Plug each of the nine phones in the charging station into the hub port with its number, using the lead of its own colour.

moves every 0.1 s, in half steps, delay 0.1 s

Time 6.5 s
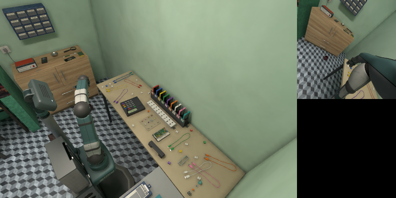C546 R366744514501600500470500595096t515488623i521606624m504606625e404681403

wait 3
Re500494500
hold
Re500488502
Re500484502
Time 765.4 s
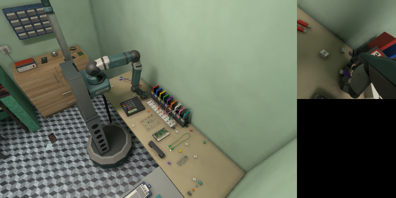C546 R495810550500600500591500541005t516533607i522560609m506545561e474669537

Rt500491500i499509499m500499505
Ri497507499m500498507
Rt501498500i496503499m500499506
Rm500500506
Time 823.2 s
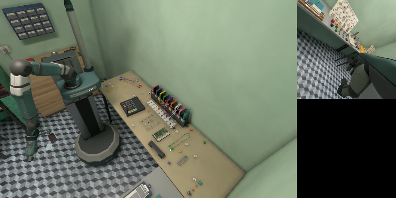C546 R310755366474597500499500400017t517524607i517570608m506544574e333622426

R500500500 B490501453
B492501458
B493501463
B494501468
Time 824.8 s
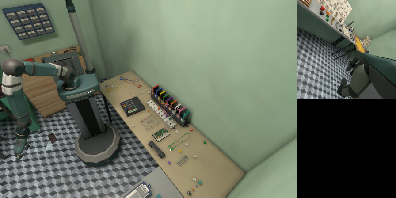C546 R300755364475597502490499400017t517524607i517570608m506544574e327622423

R502502498 B538502550
B541502554
R502500500500498500500 B545502559
B548503566
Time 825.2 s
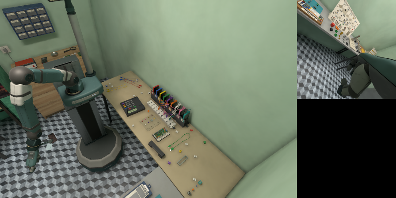C546 R329755345475597498505500400017t517524607i517570608m506544574e343622410

B551503571
R502500500500500500500 B553504573
B555504576
B556504578
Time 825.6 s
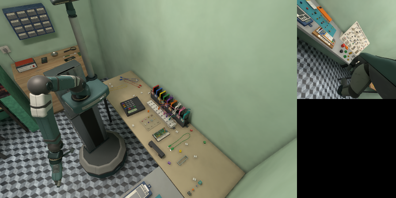C546 R377755326476597492528500404017t517524607i517570608m506544574e374622392

B556504579
B557504581
B557504581
B557504580
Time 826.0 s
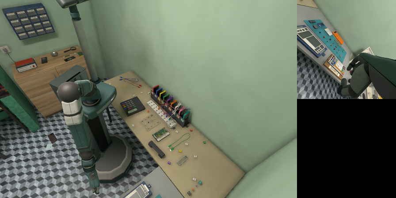C546 R432755318478597487551500414017t517524607i517570608m506544574e413622381

B556504579
B554504576
B552504573
B549504569
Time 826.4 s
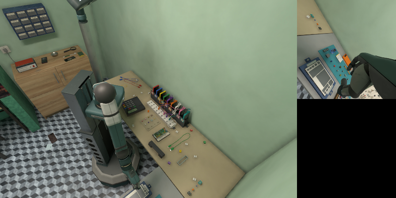C546 R492755325482597481572500431017t517524607i517570608m506544574e462622382

B547504565
R500498500 B543503559
R498498500 B540503554
B535502548
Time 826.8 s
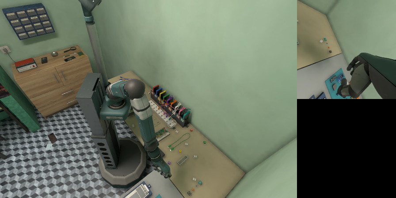C546 R529755338486597478583500445017t517524607i517570608m506544574e486622388

B531502541
B527502534
B522501527
B517501518
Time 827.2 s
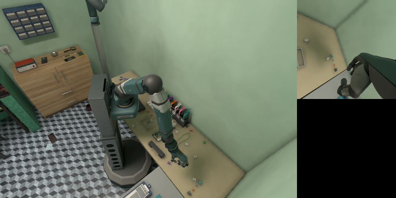C546 R555755353489597477590500457017t517524607i517570608m506544574e507622397

R498500498 B512501514
R498500498 B506501508
hold
hold
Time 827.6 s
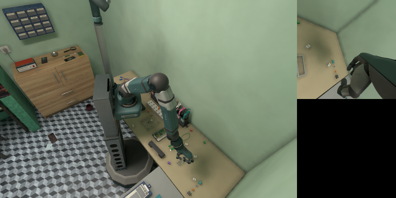C546 R562755356490597476591500459017t517524607i517570608m506544574e515622400

hold
R500500502500500500500
R500500500
hold
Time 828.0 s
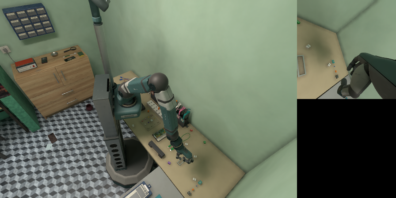C546 R562755357490597476592500460017t517524607i517570608m506544574e515622400

hold
hold
R499510512499486512500t500501500i500499500 B500500500
R499520526499472524500t500506498i501495498m500500499
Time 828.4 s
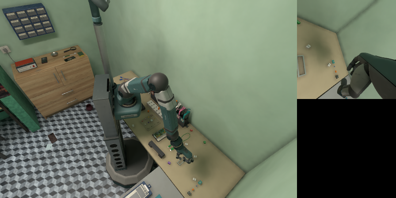C546 R562755357489596476592501461017t517524607i517570608m506544574e515622400

R498528538500460534500t500503500i500496500m501500500
R497534547500448540500t501506498i501494498m500500499
R497538551502442542500t500500501i500499501m500500501
R497538553504440542500t501503499i501495499m500500499
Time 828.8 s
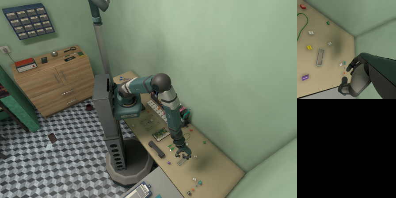C546 R561762365473591469596526493009t517530605i518565606m506543574e519624402

R497538553504438540500t500497501i500501501m500500501
R497538553506436538500t500498501
R497538553508436535500
R496538555512436535500
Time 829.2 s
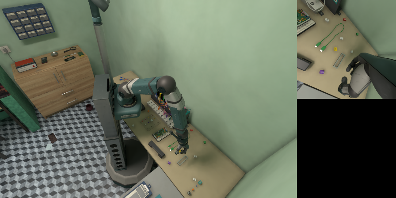C546 R560771377465582456573554543011t517528607i518565607m506543574e528632405

R496538555513436533500
R495538553515434531500
R493538551517434530500
R493540551519434530500
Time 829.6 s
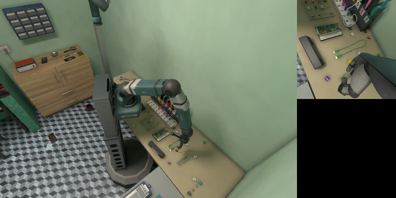C546 R559778387468580449534560572012t517528607i518565607m506543574e534638409

R493540551521434528500
R493538549525434526500
R493538549527436525500
R493538549529438527500
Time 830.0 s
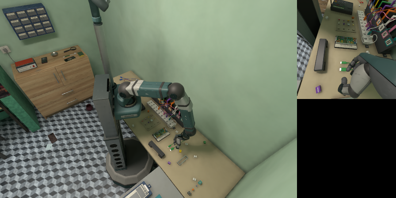C546 R558787399478583449482548586012t517528607i518565607m506543574e542650414

R491538547531438527500
R493538547533440525500
R492534543533448523500
R494530539530456521500
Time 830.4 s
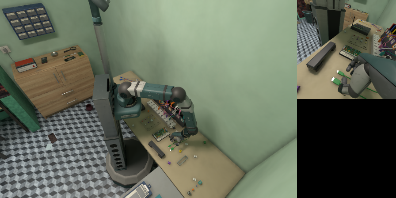C546 R557795410482590462437519575012t517528607i518565607m506543574e548663421

R495522529524468516500
R498514518515480508500
R499508508509490505500
R498504504504494502500
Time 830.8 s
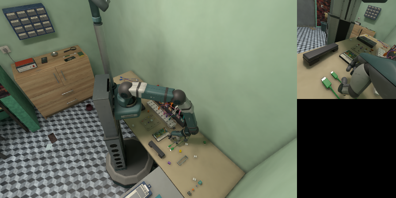C546 R556800416480594472421502562012t517528607i518565607m506543574e550673425

hold
R500500500500500500500
hold
hold
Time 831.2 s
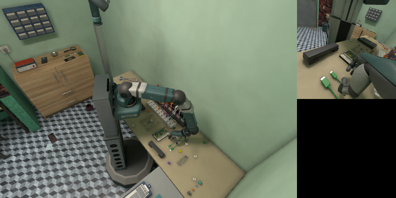C546 R556800416480594473420500560012t517528607i518565607m506543574e550674426

hold
R484516482500506500500i500501500
R472532465500512500500
R474536466500512500500
R484532480500508500500
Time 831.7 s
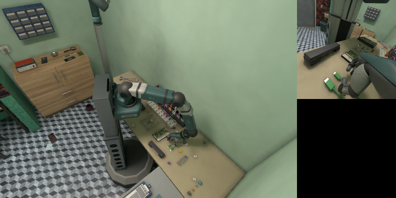C546 R553804413478594474423500564012t517528607i518566607m506543574e549677422

R490524497
R491516507500498500500
R489508513
R486506518500496500500
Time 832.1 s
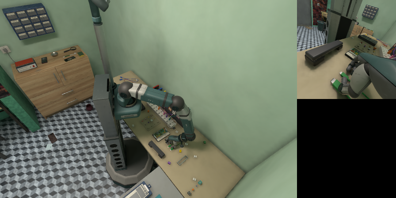C546 R550809411477594474425500566012t518528606i518566607m506543574e548681419

R486506520500496500500
R486506518500496502500
R491506509t498500499
R496504502502498502500
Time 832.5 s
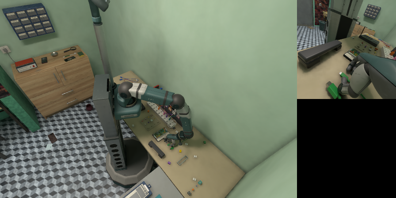C546 R547810415479594473423501564012t518528607i518566607m506543574e549680422

Rt499500500
R500500500500500500500
hold
Rt501500500
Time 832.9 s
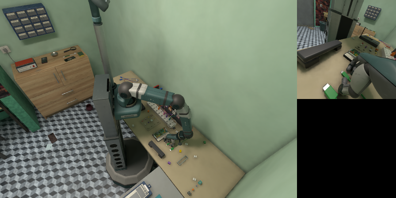C546 R547810415478594473423500563012t517528606i518566607m506543574e549681422

R500500500502498498500t501504500i500496500
R500500500509488493500t501505498i500495498m500500499
R498498500519478490500t501513495i502489495m500500497
R498498500519476488500t502518491i503484491
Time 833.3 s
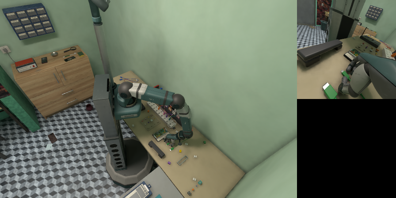C546 R547810415481595475420500560008t518530606i518564607m506543574e549679422

R500498500517480488500t502515494i503487494m500500497
R500500500509488493500t501510496i502491496m500500497
Rt500505497i501494498m500500497
Rt499501498i498496498m500500497
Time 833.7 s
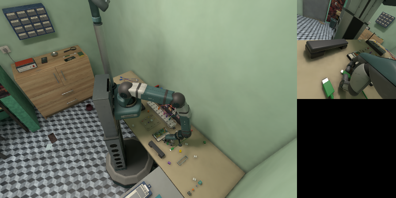C546 R547810415492598484412500548000t519537605i521560606m506543570e549676421

Rt500500499i499498499m500500497
Rt500499501i499500500m500500497
Rt500498501i500501501m500500497
Rt500500501i500499500m500501498
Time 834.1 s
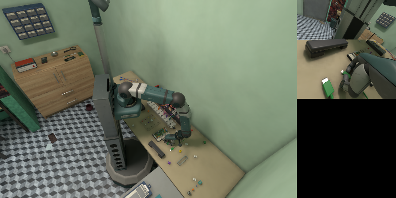C546 R547810416492598484412500548001t518535604i518560606m506544566e549676421

R500506500t500506497i501494497m500501500
R500508500t501513494i502489494
R500506500t501513493i502489494m500500499
Rt502515492i503486493m500500498
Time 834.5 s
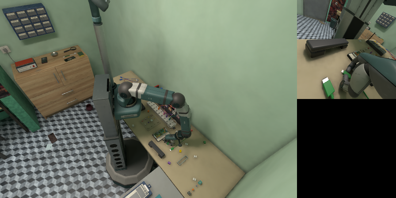C546 R547811416492598484412500548001t518536604i518559606m506544565e549676421

hold
Rm500501499
hold
hold
R500504500493510507500
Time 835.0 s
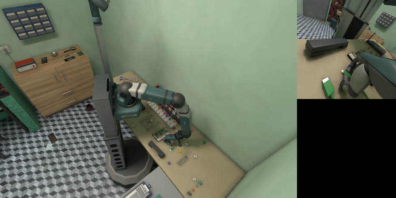C546 R547811416492598484412500548001t518536605i518559606m506545563e549676421

R500504500483522514500
R502504500478528518500
R502504500476530519500
R500504500474530519500
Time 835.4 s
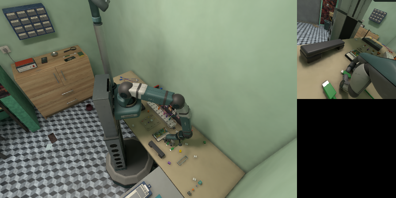C546 R547811415481595477419498559001t518536605i518559606m506545563e549680422

R500504498474530521500
R502504498474528523500
R502504500475526527500
R500506500477524529500
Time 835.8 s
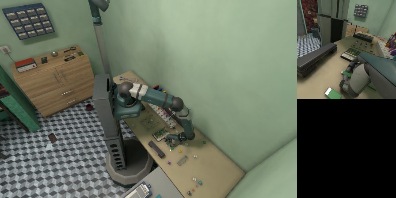C546 R546810415457584465436500577001t519536605i518559607m506545563e548692423

R500504500477522531500
R500500500482516524500
R500492502488510517500
R500484502493506509500
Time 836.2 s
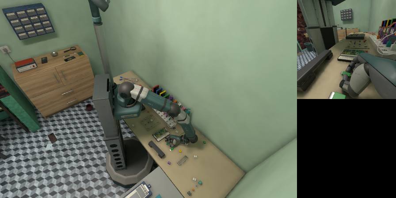C546 R546810414439570462447499585001t519536605i518559607m506545563e545703424

R500480500t500516491i503484491
R500484500
hold
hold
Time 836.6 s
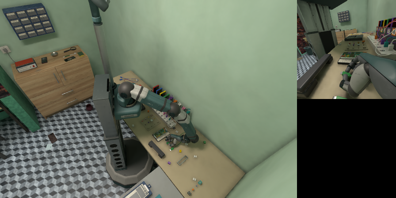C546 R546806414435566462449500586001t518536605i519559608m506545563e546702424

hold
R500492500498502500500t503521486i504480485
R500482502496502498500t503522485i504479484
R504466504489504495500t503523485i504478484
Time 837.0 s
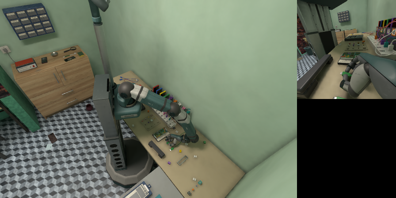C546 R546805414435566461450501586001t518536606i519559608m506545563e547699424

R511452507483508492500
R517440510473514489500
R522432514466518483500
R528432517461522478500
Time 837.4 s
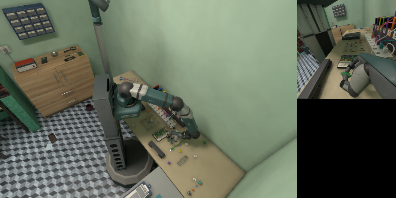C546 R548796416436564456455515588001t518536606i519559608m506545563e549686425

R532434521459528476500
R534438521459532474500
R534440521463536472500
R534440521465538472500
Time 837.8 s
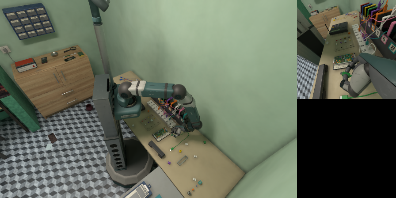C546 R555781420438561450478548585001t518536606i519559608m506545563e550663430

R536440520469540471500
R536440520473542469500
R534440519475544468500
R532436519479546468500i505478482
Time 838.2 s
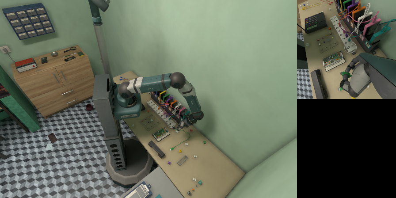C546 R563768425437562453516569571001t518536606i519559608m506545563e544643434

R530432519483548468500
R530430517487550467500
R528428515488552467500
R528426513492552467500
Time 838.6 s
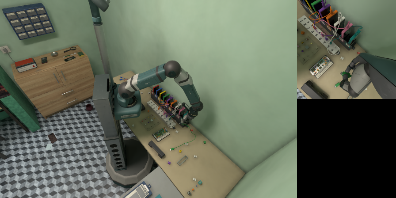C546 R570754430439572466555569547001t518536606i518559608m506545563e535626437

R528424513496552466500
R526424515500552466500
R526424515503552468500
R526422515507552467500
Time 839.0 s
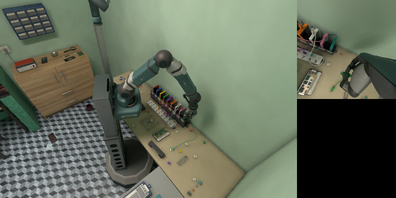C546 R576738434450585486584552517001t518536606i518559608m506545563e521611439

R526422515510550465500
R524418514512548465500
R523416512517546466500
R521414510519544468500
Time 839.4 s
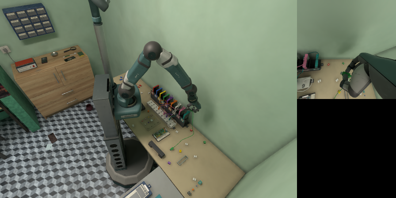C546 R583721438473596507595528485001t518536606i518559608m506545563e505601441

R521412506521540470500
R519412504521536472500
R516414502521532474500
R512416501520528476500
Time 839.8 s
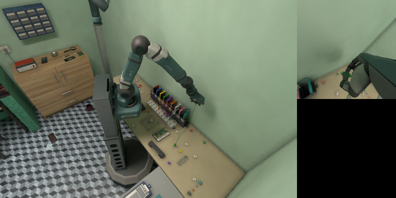C546 R588701440502597525590510458001t518536606i518559608m506545563e490595442

R506416499518524480500
R496416498515518486500
R488416497511514493500
R477418494
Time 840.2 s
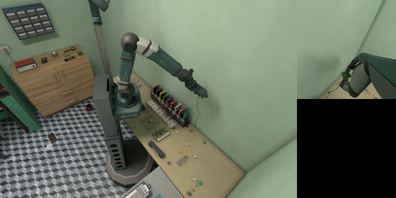C546 R590680440523590536581503441001t518536606i518559608m506545563e473592444

R471422491500502504500
R467426491499500508500
R467434491499500510500
R471448493497498508500
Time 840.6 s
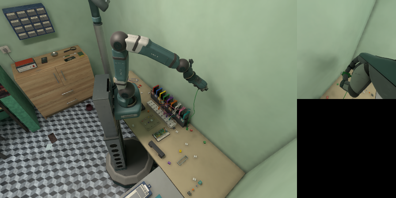C546 R584665439522591536579505439001t518536606i518559608m506545563e464592445

R477460494497498508500
R485474495
R494488499
R498496500500498502500
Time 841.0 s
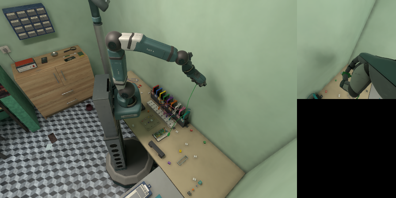C546 R579656438517592535579509440001t518536606i518559608m506545563e458592445

hold
hold
R500500500500500500500
hold
